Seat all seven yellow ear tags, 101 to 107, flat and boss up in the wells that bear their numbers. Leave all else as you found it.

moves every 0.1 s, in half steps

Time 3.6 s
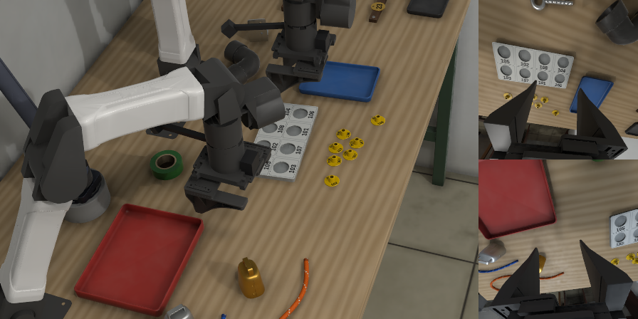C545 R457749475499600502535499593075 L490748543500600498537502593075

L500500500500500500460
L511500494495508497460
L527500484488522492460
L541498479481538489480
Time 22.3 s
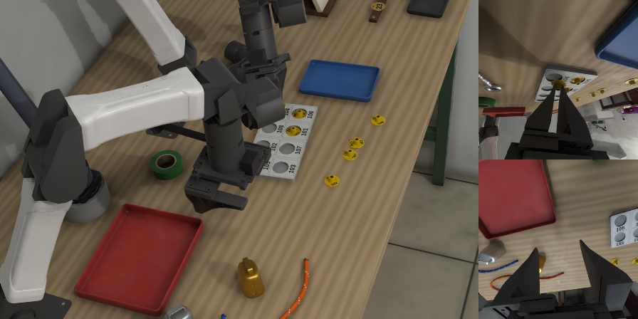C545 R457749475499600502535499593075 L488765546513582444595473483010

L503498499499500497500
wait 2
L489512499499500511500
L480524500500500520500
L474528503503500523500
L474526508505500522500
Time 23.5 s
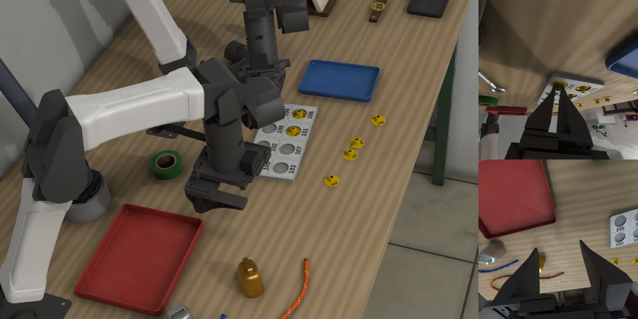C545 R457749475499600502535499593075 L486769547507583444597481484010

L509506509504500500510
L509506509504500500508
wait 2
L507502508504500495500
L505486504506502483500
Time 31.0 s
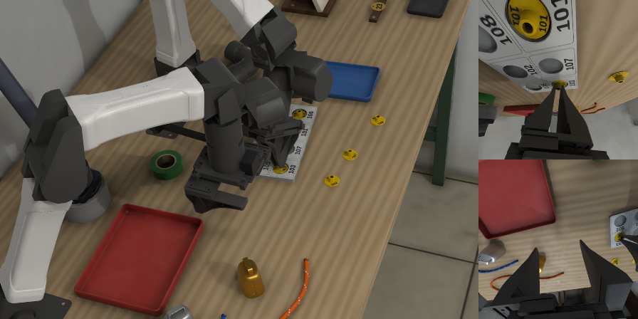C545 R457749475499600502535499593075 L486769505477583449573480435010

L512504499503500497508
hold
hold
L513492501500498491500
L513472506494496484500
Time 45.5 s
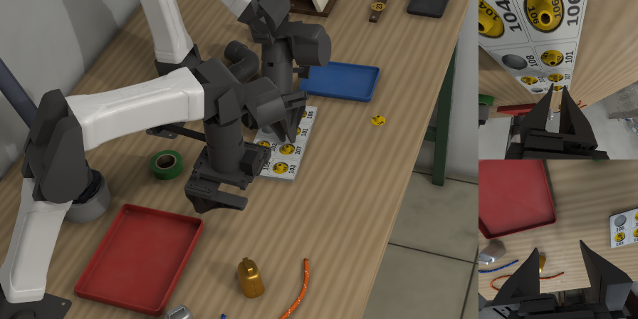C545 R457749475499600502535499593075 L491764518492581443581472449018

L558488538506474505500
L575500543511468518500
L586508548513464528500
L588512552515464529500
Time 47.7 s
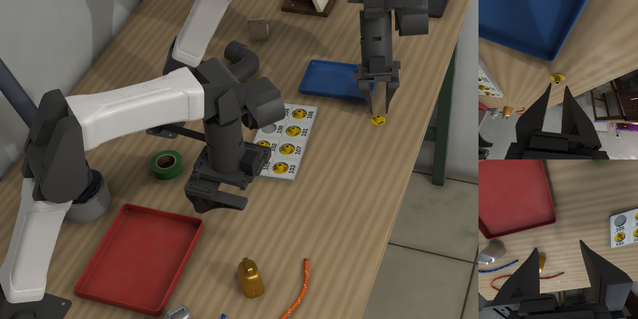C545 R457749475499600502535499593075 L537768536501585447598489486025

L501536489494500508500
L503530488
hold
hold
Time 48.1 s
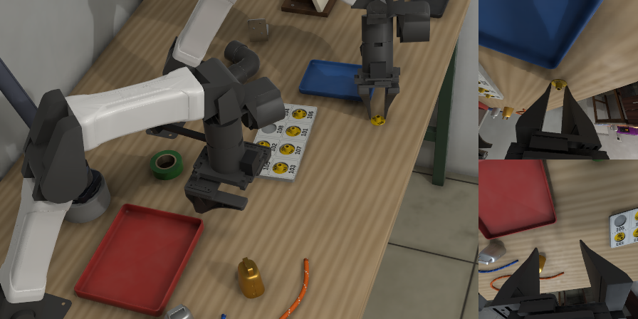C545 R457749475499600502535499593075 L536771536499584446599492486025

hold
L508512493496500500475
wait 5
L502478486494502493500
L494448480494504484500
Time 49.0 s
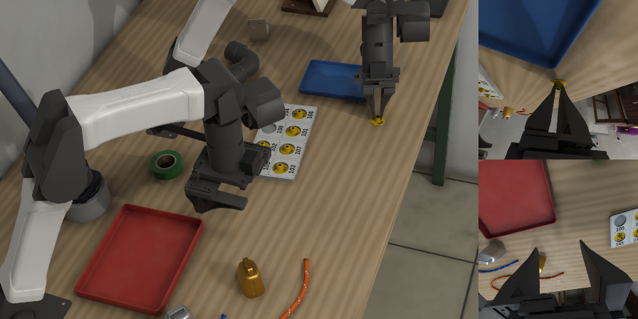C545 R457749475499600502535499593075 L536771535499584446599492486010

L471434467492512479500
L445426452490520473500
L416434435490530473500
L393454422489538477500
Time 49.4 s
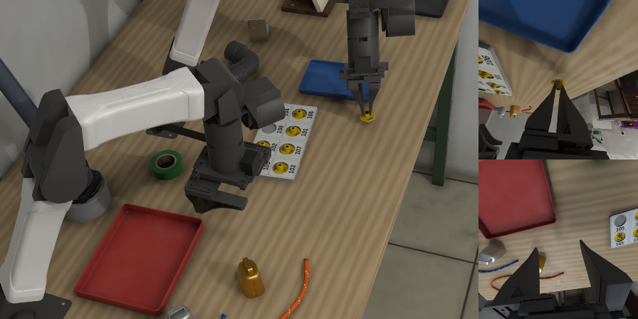C545 R457749475499600502535499593075 L529763532501584445597486480010

L376476421489542482500
L367488421488546483500
L365490425487548481500
L368486424484550477500
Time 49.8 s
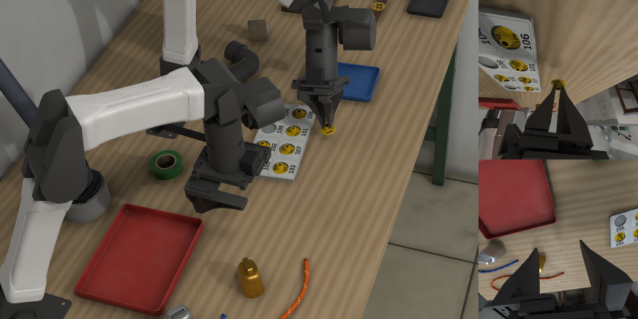C545 R457749475499600502535499593075 L510762523494583444592482464010

L367486421483554475500
L370490420480556476500
L380498427483556479500
L394508438484552486500
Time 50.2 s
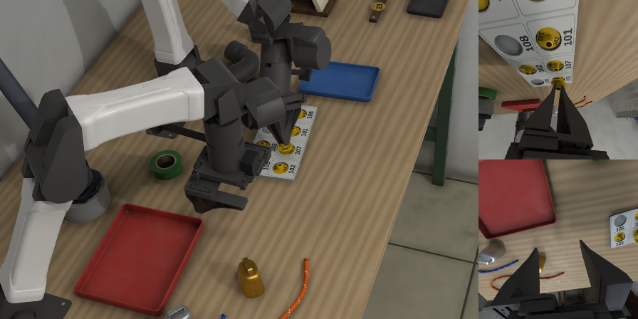C545 R457749475499600502535499593075 L486761512484580443576473441010

L417522455493542497500
L439532470499530506500
L463528481
hold
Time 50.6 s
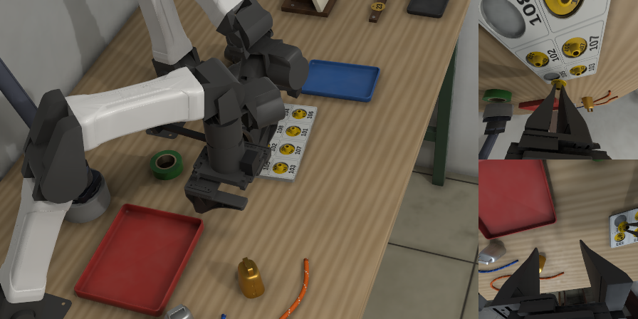C545 R457749475499600502535499593075 L476764507475580446565472429010

L490516498502504505500
L497508501501500503500
L500506500502500501500
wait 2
L491514509507500508500
L484522517511500514500
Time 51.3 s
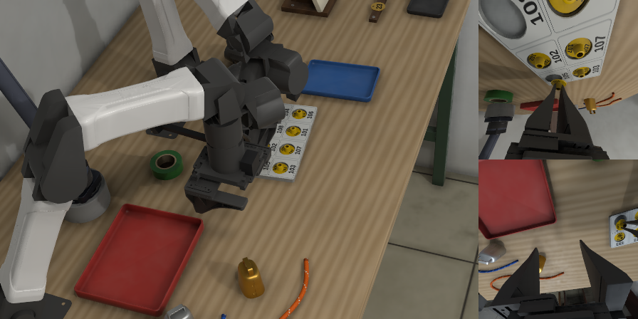C545 R457749475499600502535499593075 L475765507473580447565474428010

L481526522516500514500
L484524526517500510500
L497518516512500503500
L507516508507500499500
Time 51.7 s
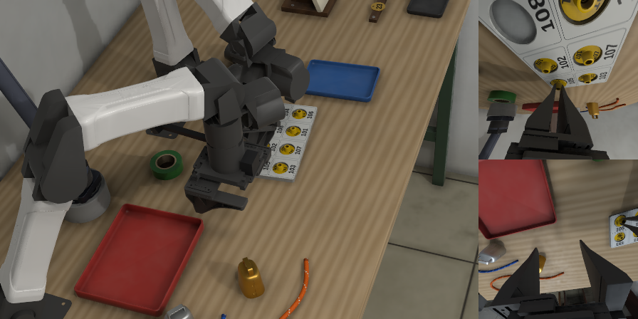C545 R457749475499600502535499593075 L474768508470581450566480427010

L510514502
L510512502
hold
hold
L511508501503500497510
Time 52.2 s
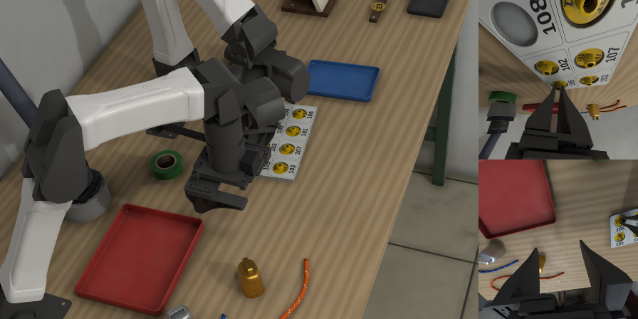C545 R457749475499600502535499593075 L474768509470582451566481427010

L511508501503500497508
hold
hold
L508492502498500490500
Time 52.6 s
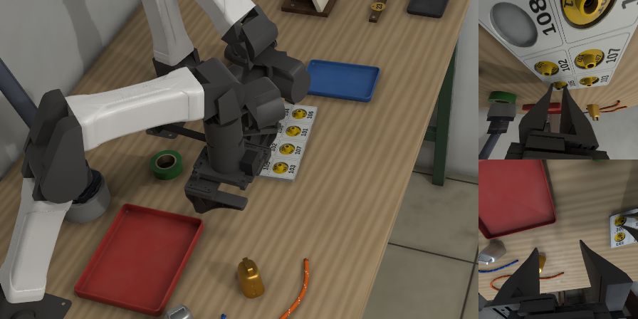C545 R457749475499600502535499593075 L474769509470582451566481427020

L506464501489500477500
L510444511486498474500
L516432532489490477500
L526438554495478487527
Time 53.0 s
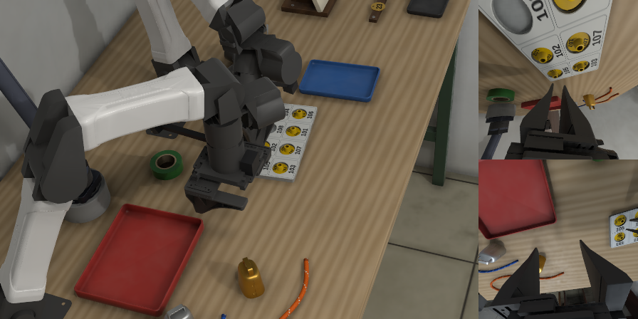C545 R457749475499600502535499593075 L476761509480580444565468431018

L530456582505466498500
L537462596507458503540
L542458599506456501530
L550454598505454498500
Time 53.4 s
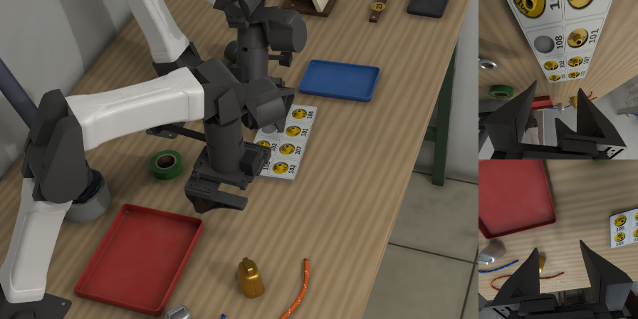C545 R457749475499600502535499593075 L481757521489581442577470444075

L552454597503454497500
L550460596504452500500
L550468598505450504500
L548474597504450506500
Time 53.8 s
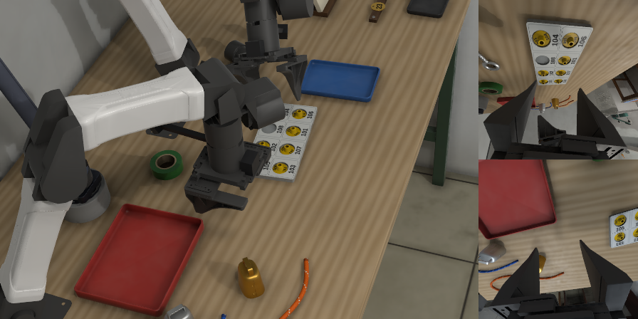C545 R457749475499600502535499593075 L491752536506581442590470468075

L548476597504448506500
L544478591504450506500
L538480579504454506500
L530482560502466505500
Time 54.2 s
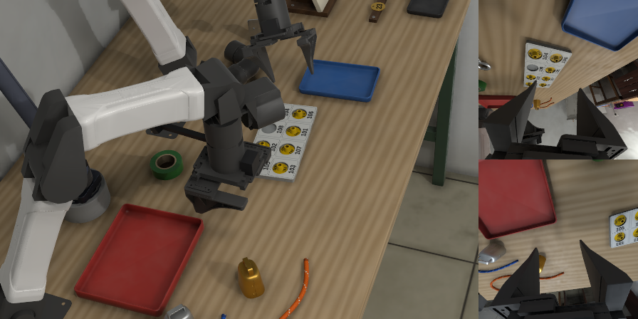C545 R457749475499600502535499593075 L498749549519581445595470489075

L519486540
L510494520
L505500504499496502500
L503502499499500502500
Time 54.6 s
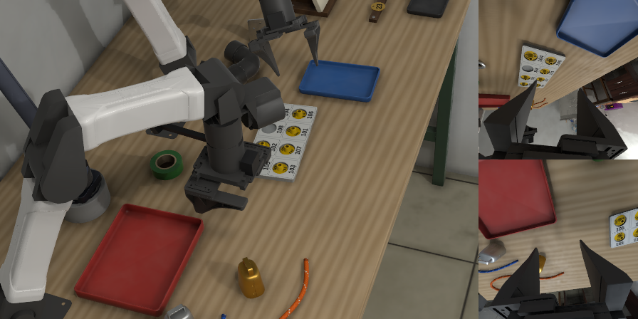C545 R457749475499600502535499593075 L500748551522581446595470494075

hold
hold
hold
hold
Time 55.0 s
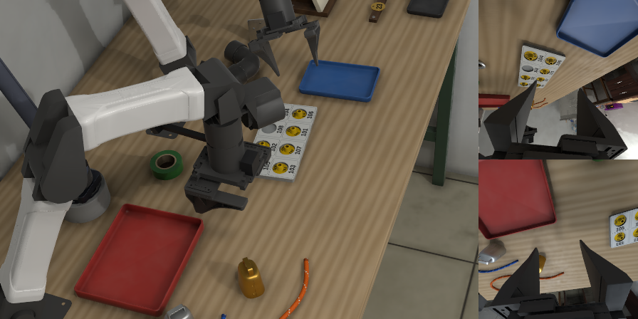C545 R457749475499600502535499593075 L500748551522581446595470494075

hold
hold
hold
hold
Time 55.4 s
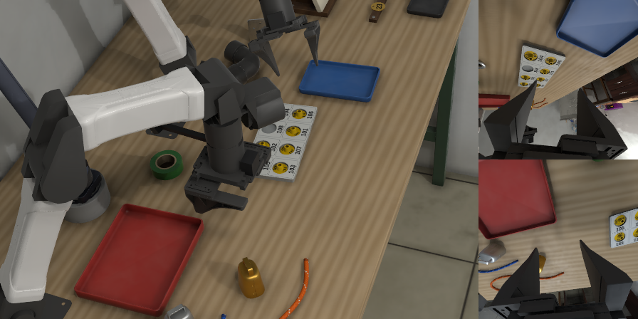C545 R457749475499600502535499593075 L500748551522581446595470494075

done
